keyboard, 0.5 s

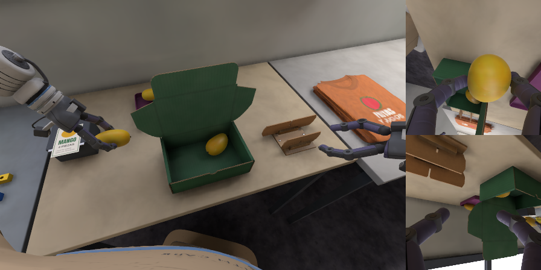R 316 350 259, -59 62 51, -65 0 -76, 63, tips 0 -40 146, 0 40 147. L -241 388 271, 50 86 -6, -34 26 90, 49, tips 0 53 148, 0 -12 144. Base. Head 13 52. Camera 525, 0 79 61, 100 0 0

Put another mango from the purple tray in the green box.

L> d102 r2 s22 i3 q12 j3 x15
